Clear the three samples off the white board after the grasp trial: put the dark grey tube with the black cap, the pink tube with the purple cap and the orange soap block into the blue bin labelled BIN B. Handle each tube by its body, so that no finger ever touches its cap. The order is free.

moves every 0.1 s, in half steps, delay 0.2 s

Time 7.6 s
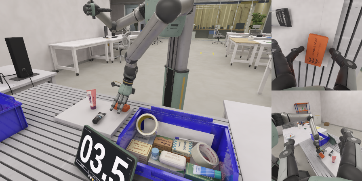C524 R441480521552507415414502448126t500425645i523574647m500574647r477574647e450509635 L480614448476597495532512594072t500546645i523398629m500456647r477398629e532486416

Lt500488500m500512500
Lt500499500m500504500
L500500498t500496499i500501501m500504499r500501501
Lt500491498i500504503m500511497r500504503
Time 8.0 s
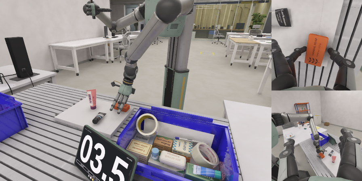C524 R441480521552507415414502448126t500425645i523574647m500574647r477574647e450509635 L481614449476597496532512594056t500541645i523398629m500466647r477398629e532486416

Lt500484497i500507506m500520494r500507506
Lt500483497i500507505r500507505
Lt500479496i500506505m500519494r500506505
Lt500478496i500506505r500506505
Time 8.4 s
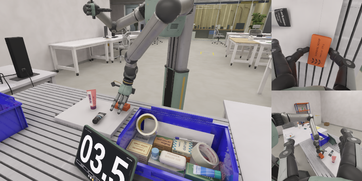C524 R441480521552507415414502448126t500425645i523574647m500574647r477574647e450509635 L481615449477597496532512594047t500540645i523401632m500475645r477401632e532486417

Li500507504r500507504
Lt500479496i500506504m500517495r500506504
Li500505503r500505503
Li500507504r500507504
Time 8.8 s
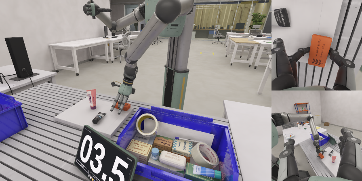C524 R441480521552507415414502448126t500425645i523574647m500574647r477574647e450509635 L481615449477597496532512594045t500539645i523409638m500476645r477409638e532486417

Li500505503r500505503
L501494494498498500500
L501476494499490502500i500503501r500503501
L503454493499482502500
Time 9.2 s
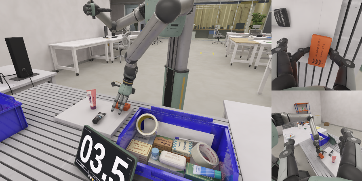C524 R441480521552507415414502448126t500425645i523574647m500574647r477574647e450509635 L481614449477597496532512594045t500539645i523416643m500476645r477416643e532486417

L510430489499474502500i500502501m500520493r500502501e539478481
L518414481499468502500t500483497i500503501m500522493r500503501e552474477
L526412469499464502500e557470478
L532418460499464502500e565478480
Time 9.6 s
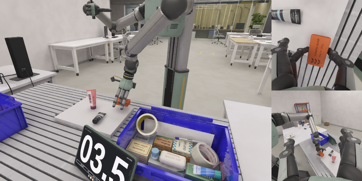C524 R441480521552507415414502448126t500425645i523574647m500574647r477574647e450509635 L482603447476597491517513598045t500536645i523419644m500474646r477419644e537483414

L542426445499462502500e576480484
L550436435498462500500e577480486
L554444426498464500500
L560454422499466502500
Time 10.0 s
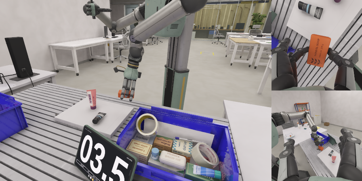C524 R441480521552507415414502448126t500425645i523574647m500574647r477574647e450509635 L491585435478596483486514598045t500536645i523422645m500474646r477422645e557476409

L561458418497466503500
L563462419496466501500
L563462417498466500500
L559462418499466502500
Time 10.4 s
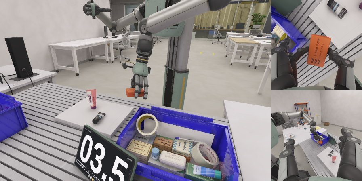C524 R441480521552507415414502448126t500425645i523574647m500574647r477574647e450509635 L504576417482595476461515591045t500536645i523422645m500474646r477422645e579475409

L561462418499466502500
L561462418497466503500
L561462420497466503500
L561462420499466502500
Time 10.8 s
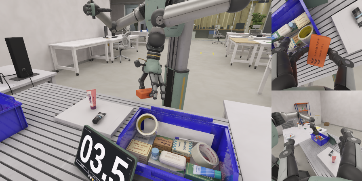C524 R441480521552507415414502448126t500425645i523574647m500574647r477574647e450509635 L515569401486595472442515580045t500536645i523422645m500474646r477422645e592477412

L561466420498466500500e537514516
L558474423498464500500
L551488428497462503500
L547506439497462503500
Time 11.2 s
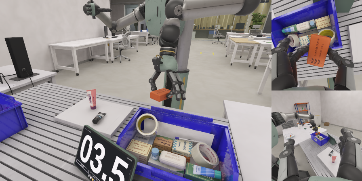C524 R441480521552507415414502448126t500425645i523574647m500574647r477574647e450509635 L529562383492595468423514562045t500536645i523422645m500474646r477422645e604479416

L539522448497462503500
L531538458497464503500
L523556468499464502500
L518572479499462502500
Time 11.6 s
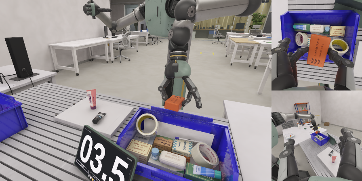C524 R441480521552507415414502448126t500425645i523574647m500574647r477574647e449509635 L538565369500594466408513537045t500536645i523422645m500474646r477422645e606480417

L510584489497464503500
L505586497497468503500
L502570501499476502500
L501546504499486502500
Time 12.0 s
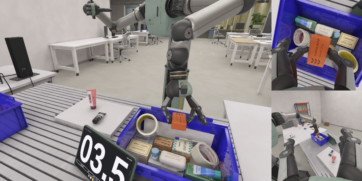C524 R441480521552507415414502448126t500425645i523574647m500574647r477574647e450509635 L542582365508594465401512511045t500536645i523422645m500474646r477422645e598478413

L501520504500494500500
L501502504500498500500
hold
hold
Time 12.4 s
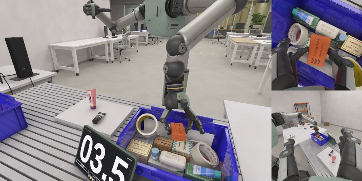C524 R441480521552507415414502448126t500425645i523574647m500574647r477574647e450509635 L542591364511593466401512501045t500536645i523422645m500474646r477422645e589478411

hold
hold
Li500501500m500523492r500501500
hold
L501496504
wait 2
L501514498
L501532494
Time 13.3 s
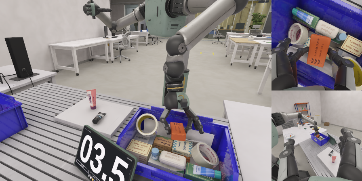C524 R441480521552507415414502448126t500425645i523574647m500574647r477574647e450509635 L542591365511593466401512501045t500536645i523423645m500474646r477423645e589478411

L498542492e468514495
L498542492e468518495
L501536496e472514496
L499524496e481512498
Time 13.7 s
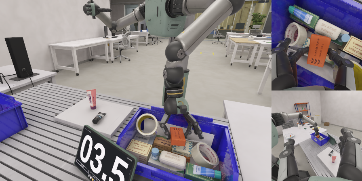C524 R441480521552507415414502448126t500425645i523574647m500574647r477574647e449509635 L541599363511593466401512501045t500536645i523423645m500474646r477423645e583481410

L502510500e487510499
Le494504499
hold
L500498502
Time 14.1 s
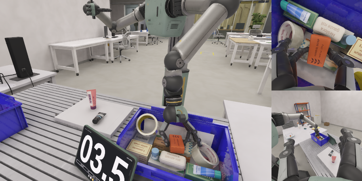C524 R441480521552507415414502448126t500425645i523574647m500574647r477574647e450509635 L541604362511593466401512501045t500536645i523423645m500474646r477423645e581483409

L500498502
Lt500488498m500517495
Lt500497500m500505499
Lt500501500m500499500
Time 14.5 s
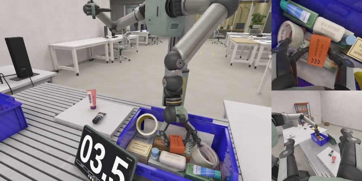C524 R441480521552507415414502448126t500425645i523574647m500574647r477574647e450509635 L541604362511593466401512501045t500536645i523423645m500474646r477423645e581483409

hold
Lt500501500
Lt500501500m500500499
Lt500503500i500497499m500497500r500497499
Lt500508500i500489495m500489500r500489495
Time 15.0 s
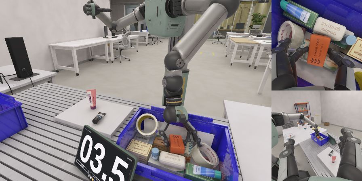C524 R441480521552507415414502448126t500425645i523574647m500574647r477574647e450509635 L541604362511593466401512501049t500538645i523423645m500471646r477423645e581483409

Lt500507500i500483491m500487501r500483491
Lt500504500i500486492m500491501r500486492
Lt500500499i500487491m500497500r500487491
Lt500498500i500490492r500490492
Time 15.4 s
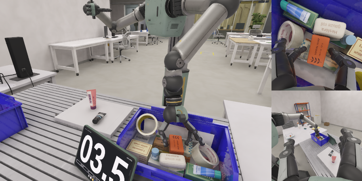C524 R441480521552507415414502448126t500425645i523574647m500574647r477574647e450509635 L541604362511593466401512501067t500544645i523409638m500460647r477409638e581483409

Lt500497500i500492494r500492494
Li500495496r500495496
hold
hold
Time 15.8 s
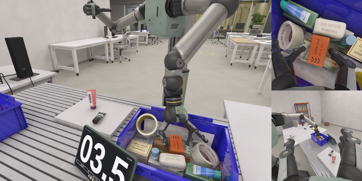C524 R441480521552507415414502448126t500425645i523574647m500574647r477574647e450509635 L541604362511593466401512501064t500542645i523399630m500460646r477399630e581483409

L499474506i500499499r500499499
L493450512498502500500
L474436531495510505500
L457430551492518508500
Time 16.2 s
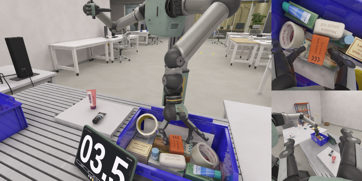C524 R441480521552507415414502448126t500425645i523574647m500574647r477574647e450509635 L541599363510593465401512502063t500541645i523399631m500460646r477399630e584481410

L445428564490524509500
L442430569488524509500
L440432570488524511500
L442434567490524511500
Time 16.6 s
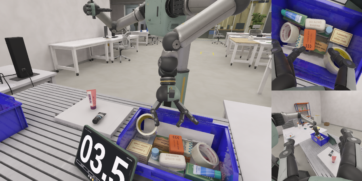C524 R441480521552507415414502448126t500425645i523574647m500574647r477574647e450509635 L531586373500591459401507515063t500541645i523399631m500460646r477399630e592479411

L440438568490524511500
L439444572488524511500
L434454577488526511500
L431464582488526511500t500498500m500502500
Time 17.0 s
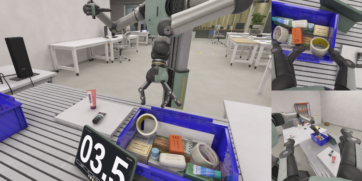C524 R441480521552507415414502448126t500425645i523574647m500574647r477574647e449509635 L515571389483586452406500534063t500541645i523399631m500460646r477399630e595477413

L431478584488526511500t500495500m500505500
L430490586488528511500
L430504586489528513500t500497500i500499499m500504500r500499499e438504488
L433516584489526513500t500492499i500501501m500512498r500501501
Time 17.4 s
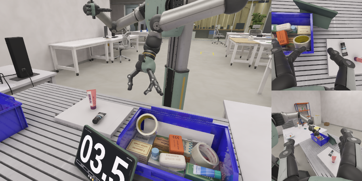C524 R441480521552507415414502448126t500425645i523574647m500574647r477574647e449509635 L501566404468581450414497550059t500539645i523399631m500463646r477399630e589478411

L433522584488524511500t500499500i500499499m500501500r500499499
L436534585490524511500i500498498r500498498
L435538583490524511500
L438536578490524511500t500501500e417516505
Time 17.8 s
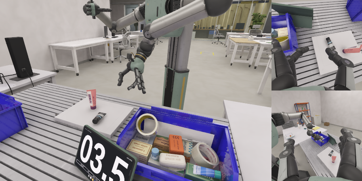C524 R441480521552507415414502448126t500425645i523574647m500574647r477574647e449509635 L486570422452573451425495566047t500535645i523400631m500470646r477399631e574480408

L438534578490522511500i500497497r500497497e388504512
L436534577490520511500e366500524
L432540576492520510500
L429544574492522510500
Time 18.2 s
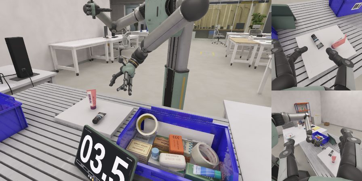C524 R441480521552507415414502448126t500425645i523574647m500574647r477574647e450509635 L472578439440566455437496578052t500536645i523400631m500466646r477399631e555484410

L436540560490522511500e382526557
L446538548490522511500e433552547
L458536532492520510500e469558532
L470526513494518508500e486544520
